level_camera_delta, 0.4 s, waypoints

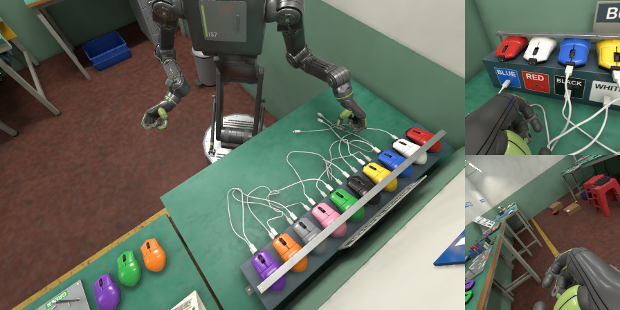R -361 753 536, 1 35 -94, -100 1 -1, 10, tips 18 29 106, 18 64 107, 6 43 74, -10 40 66, -22 39 60. L 428 785 526, -16 86 -48, -95 0 32, 12, tips 17 -28 106, 18 -66 108, 6 -44 74, -10 -40 66, -22 -40 59. Base. Camera 855, -5 87 48, 100 5 0

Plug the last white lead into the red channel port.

R500500500500500500501t500500500i500500500m500500500r500500500l500500500 L491500518500539500499t500499500i500501500m500500501r500500500l501501501 B500500500
